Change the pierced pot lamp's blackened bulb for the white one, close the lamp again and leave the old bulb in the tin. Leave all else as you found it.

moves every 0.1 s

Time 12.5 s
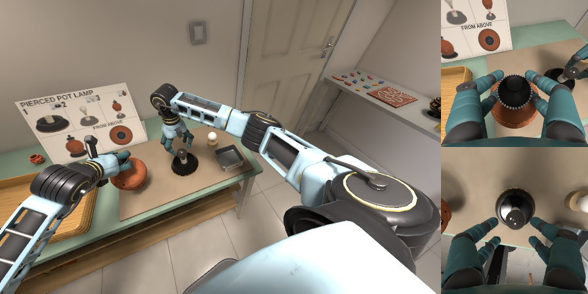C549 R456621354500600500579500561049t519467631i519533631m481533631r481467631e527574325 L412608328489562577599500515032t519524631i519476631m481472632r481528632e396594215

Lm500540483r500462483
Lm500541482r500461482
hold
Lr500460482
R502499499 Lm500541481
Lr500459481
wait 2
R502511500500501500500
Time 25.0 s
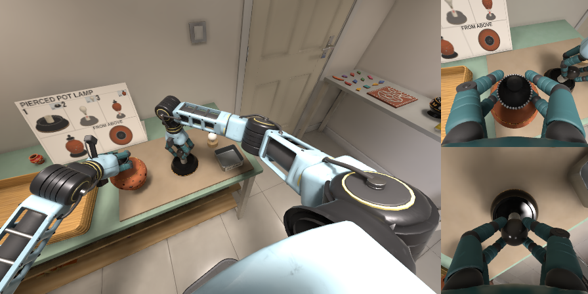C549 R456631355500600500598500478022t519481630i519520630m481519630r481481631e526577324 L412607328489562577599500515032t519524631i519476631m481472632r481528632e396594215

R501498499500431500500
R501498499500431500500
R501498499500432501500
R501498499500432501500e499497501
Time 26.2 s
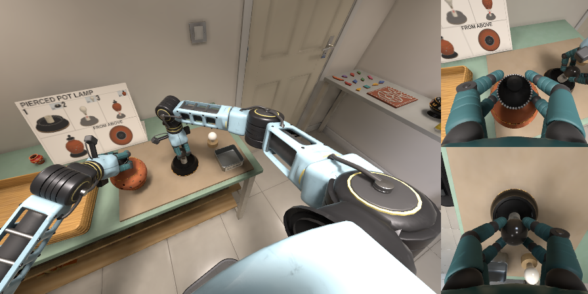C549 R456631355500600500441500581022t519481630i519520630m481519630r481481631e528571326 L412608328489562577599500515032t519524631i519476631m481472632r481528632e396594215

R501498499500444500500
R501499499500465500500
hold
hold
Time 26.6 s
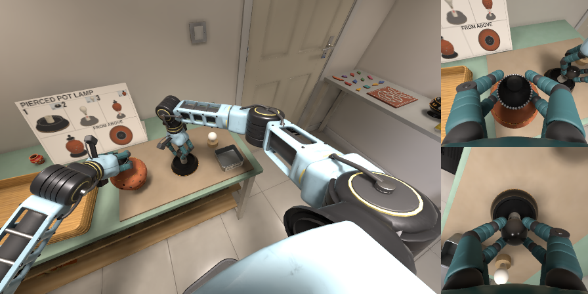C549 R456631355500600500414500550022t519481630i519520630m481519630r481481631e528570327 L412608328489562577599500515032t519524631i519476631m481472632r481528632e396594215

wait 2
Rt500507498i500488496m500489496r500512496
Rt500501500i500501500m500501500r500499500
Rt500498500i500502500m500502500r500498500
Rt500496500i500504500m500504500r500496500
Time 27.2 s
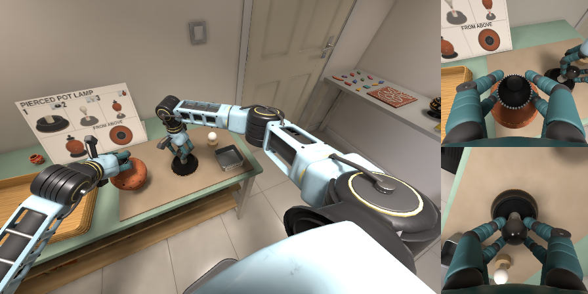C549 R456631355500600500414500550027t519479630i519522631m481522631r481479631e528570327 L412608328489562577599500515032t519524631i519476631m481472632r481528632e396595215

Rt500496500
Rr500497500
Ri500502500m500502500r500498500
Rt500498500m500502500r500498500
R501499498500512500500t499498500i500502500r500498500
R501499498500533500500m500502500
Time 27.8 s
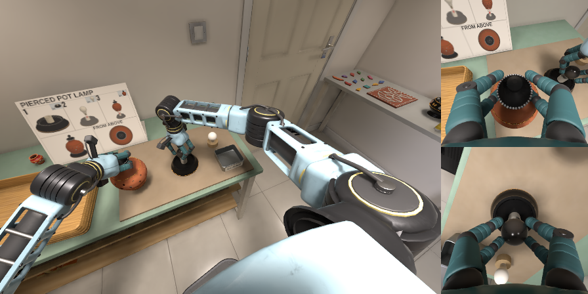C549 R456631355500600500415500553034t519475631i519525631m481525630r481475631e528570327 L412608328489562577599500515032t519524631i519476631m481472632r481528632e396595215

R501499498500552500500
R501499499500563500500e497507497
R501499499500566500500
R501499499500567500500
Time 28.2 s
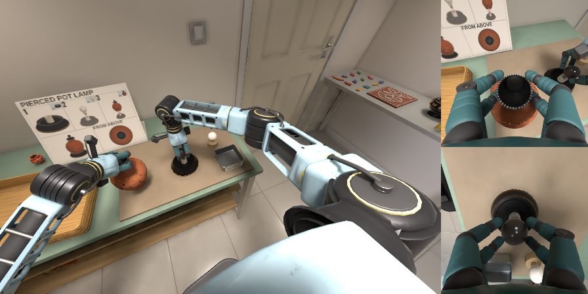C549 R456631355500600500465500594036t518474631i519526631m481526631r481474631e527572326 L412608328489562577599500515032t519524631i519476631m481472632r481528632e396594215

R501499499501568500500
R501499499501568500500
R501500499500568500500
R501499499500567500500
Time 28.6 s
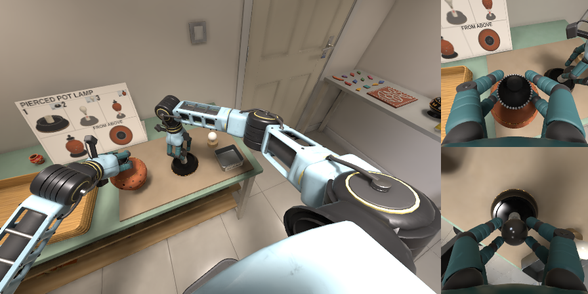C549 R456631355500600500543500590036t518474631i519526631m481526631r481474631e527573325 L412608328489562577599500515032t519524631i519476631m481472632r481528632e396594215

R501499499500567500500
R501499499501567500500
R501499499501568500500e497508496
R501499498501568500500
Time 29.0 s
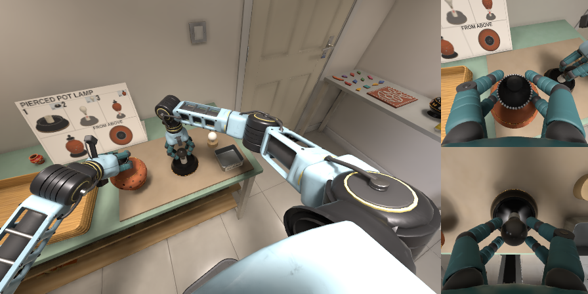C549 R456631355500600500594500533036t518474631i519526631m481526631r481474631e527575325 L412608328489562577599500515032t519524631i519476631m481472632r481528632e396594215

R501499498500568500500
R501500498500567500500
R501500499500567500500
R501499499501567500500
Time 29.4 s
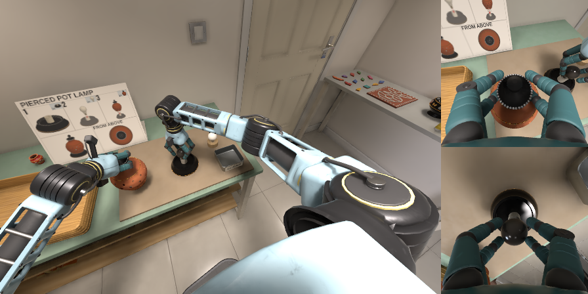C549 R456631355500600499590500456036t518474631i519526631m481526631r481474631e526577324 L412608328489562577599500515032t519524631i519476631m481472632r481528632e396594215

R501499499501568500500
R501499499500568500500
R501499499500568500500e494508494
R501499499500567500500
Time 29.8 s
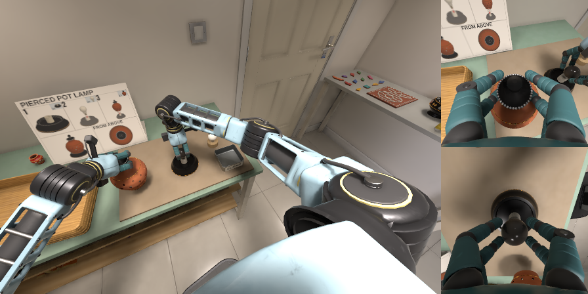C549 R456631355500600500531500405036t518474631i519526631m481526631r481474631e526579323 L412608328489562577599500515032t519524631i519476631m481472632r481528632e396594215

R501500498500567500500
R501500499500567500500
R501500499500568500500
R501499499500568500500
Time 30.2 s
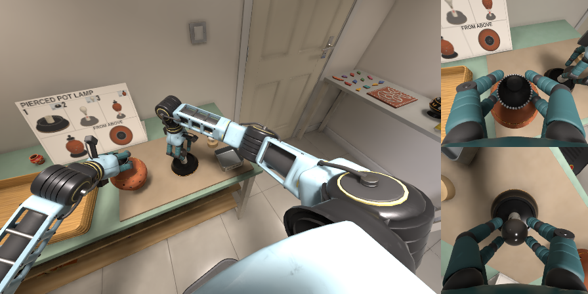C549 R456631355500600500454500411036t518474631i519526631m481526631r481474631e525582321 L412608328489562577599500515032t519524631i519476631m481472632r481528632e396595215

R501499499500568500500
R501499499500567500500
R501499499500567500500e493509493
R501499498500567500500
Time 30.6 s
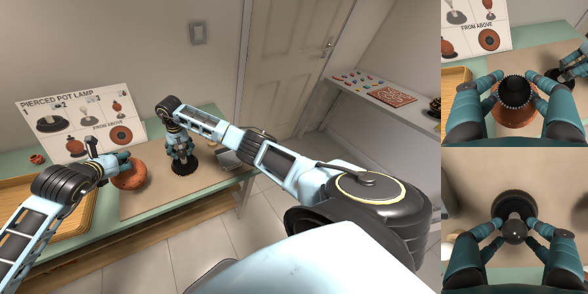C549 R456631355500600500404500471036t518474631i519526631m481526631r481474631e523585319 L412608328489562577599500515032t519524631i519476631m481472632r481528632e396595215

R501499499500556500500
R501499499501535500500
hold
R501499499
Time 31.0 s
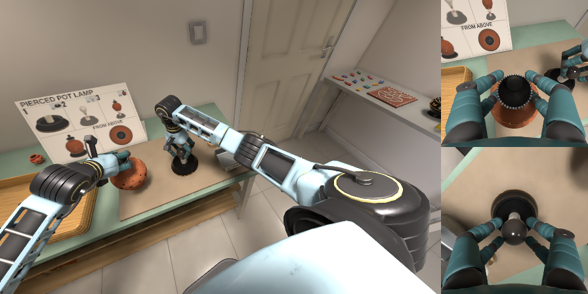C549 R456631355500600500402500520036t518474631i519526631m481526631r481474631e522587317 L412607328489562577599500515032t519524631i519476631m481472632r481528632e396594215

hold
hold
Rt500504500i500496500m500496500r500504500
hold
Ri500496500r500504500
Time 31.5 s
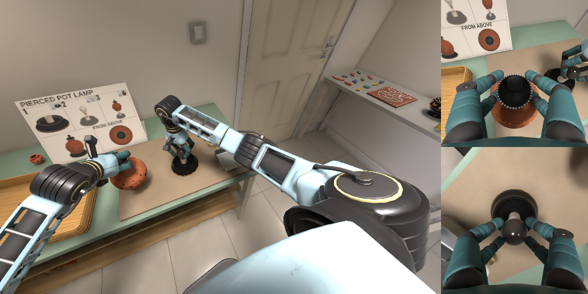C549 R456631355500600500402500521031t518476631i519524631m481524630r481476631e522587317 L412607328489562577599500515032t519524631i519476631m481472632r481528632e396594215

Rt500504500i500496500m500496500r500504500
Rt500499500i500496500r500504500
Ri500496500m500496500r500504500
Rt500503499i500496499m500496499r500505499
Rt500510498i500487496m500488496r500513496
R501500499500496500500t500512497i500483494m500484495r500518494
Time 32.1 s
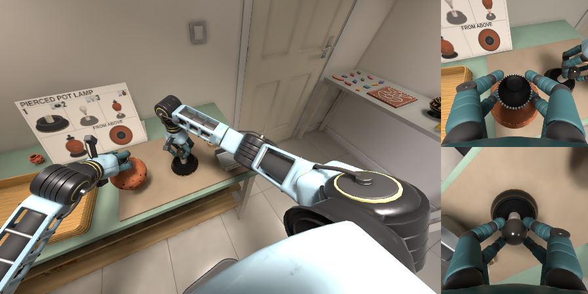C549 R456631355500600500402500520025t518479630i519520631m481520630r481480631e522587317 L412607328489562577599500515032t519524631i519476631m481472632r481528632e396594215

R501499499500478500500m500484495r500517494
R501499499500457500500
R501499499500441500500
R501499499499434500500t500511496i500482493m500483493r500518493
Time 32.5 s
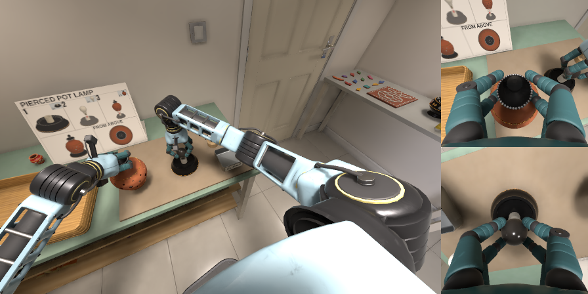C549 R456631355500600500404500472023t519480630i519520631m481520630r481480631e523585319 L412607328489562577599500515032t519524631i519476631m481472632r481528632e396594215

R501499499499433500500t500512496i500480492m500481492r500521492
R501499499500432500500t500514495i500478490m500478491r500523490
R501499499500432500500
R501499499500432500500m500479491
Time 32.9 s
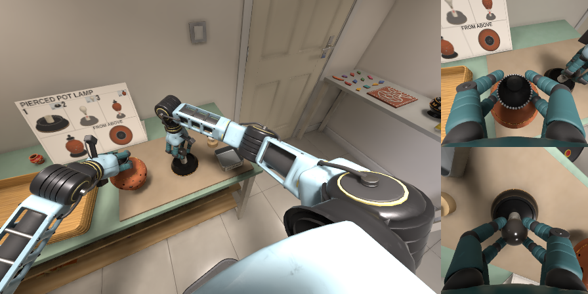C549 R456631355500600500453500412022t519480630i519519630m481519630r481481631e525582321 L412607328489562577599500515032t519524631i519476631m481472632r481528632e396594215

R501498499500433500500e500494503
R501498499500433500500
R501499499500433500500
R501499499500432500500
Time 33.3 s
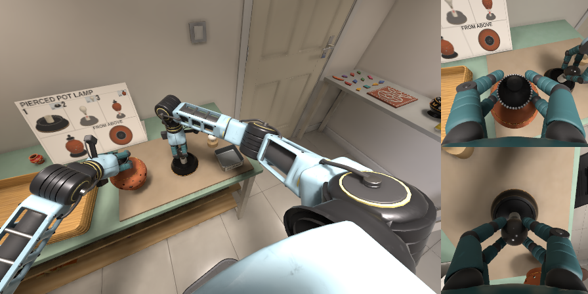C549 R456631355500600500530500404022t519480630i519519630m481519630r481481630e526580322 L412607328489562577599500515032t519524631i519476631m481472632r481528632e396594215

R501498499500432500500
R501498499500432500500
R501498499500433500500
R501498499500433500500
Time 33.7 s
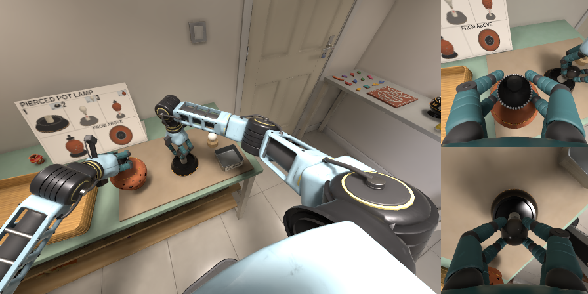C549 R456631355500600500589500454022t519480630i519519630m481519630r481481630e526577324 L412607328489562577599500515032t519524631i519476631m481472632r481528632e396594215

R501499499500433500500
R501499499500432500500
R501498499500432500500
R501498499500432500500
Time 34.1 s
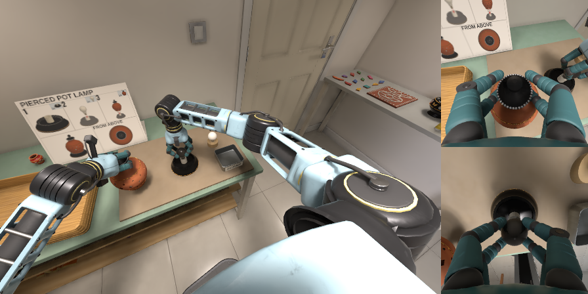C549 R456630355500600500595500532022t519480630i519519630m481519630r481481630e527574325 L412607328489562577599500515032t519524631i519476631m481472632r481528632e396594215

R501498499500432500500
R501499499500433500500e499497500
R501498499500433500500
R501498499500433501500
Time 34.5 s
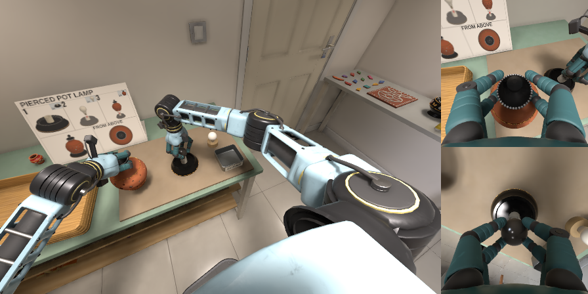C549 R456630355501600500544500590022t519480630i519519630m481519630r481481630e527573325 L412607328489562577599500515032t519524631i519476631m481472632r481528632e396594215

R501498499500432501500
R501498499500432500500
R501498499500432500500
R501498499500432500500
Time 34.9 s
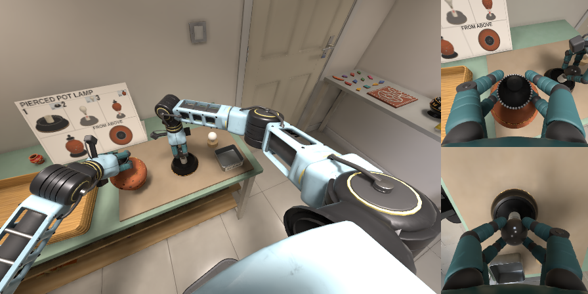C549 R456630355500600500467500594022t519480630i519519630m481519630r481481630e527571326 L412607328489562577599500515032t519524631i519476631m481472632r481528632e396594215

R501498498500433501500
R501498498500436500500
R501499498500454500500
hold
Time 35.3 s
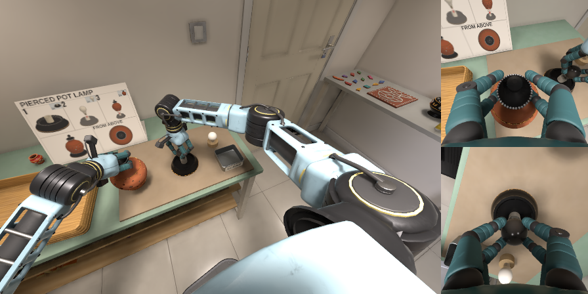C549 R456630355500600500415500553022t519480630i519519630m481519630r481481630e528569326 L412607328489562577599500515032t519524631i519476631m481472632r481528632e396594215

hold
Ri501478491m501479492r501522491
Ri501478491m501479492r501522491
Rt499513495i501478490m501479491r501522490
Rt499507498i501489496m501489496r501511496
Rt501500500i500500499m500499500r500500501
Rt500498500i500502500m500502500r500498500
R501499499t500496500i500503500m500504500r500496500
Ri500502500
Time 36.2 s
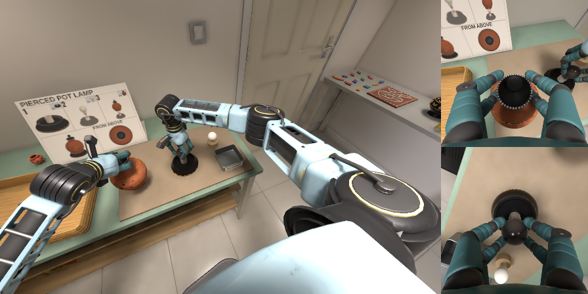C549 R456630355500600500414500551029t519477630i519523631m481523630r481478631e528569327 L412607328489562577599500515032t519524631i519476631m481472632r481528632e396594215

Ri500502500
hold
Ri500502500r500498500
R501499499500512500500t500499500m500501500r500498500
R501499499500533500500t500498500i500502500m500502500r500498500
R501499499500552500500t500498501m500502501
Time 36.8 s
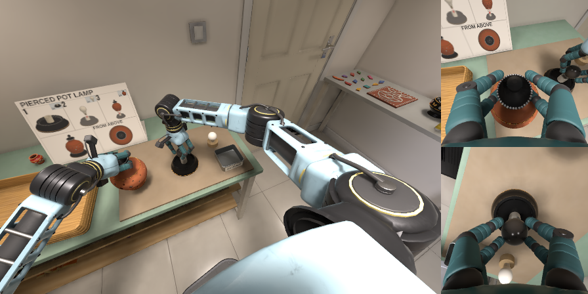C549 R456630355500600500421500561033t519475630i519525631m481525630r481475631e527569327 L412607328489562577599500515032t519524631i519476631m481472632r481528632e396594215

R501499499501563500500e498507497
R501499499501566500500
R501499498501567500500r500499500
R501499498500567500500
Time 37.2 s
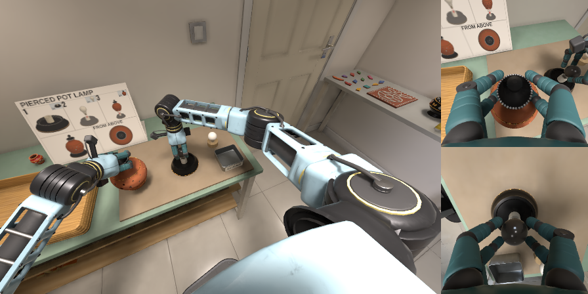C549 R456630355500600500484500599036t519474631i519526631m481526631r481474631e527572326 L412608328489562577599500515032t519524631i519476631m481472632r481528632e396594215

R501499499500568501500t499500500
R501499499500568500500
R501499499501568500500
R501499499501567500500
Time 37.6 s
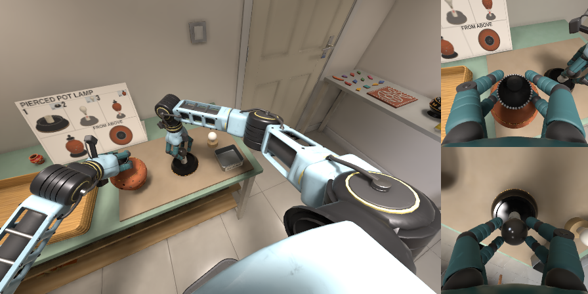C549 R456630355500600500560500580036t518474631i519526631m481526631r481473631e527573325 L412608328489562577599500515032t519524631i519476631m481472632r481528632e396594215

R501499499501567500500
R501499499500567500500
R501500498500567500500e496508496
R501500498500567500500
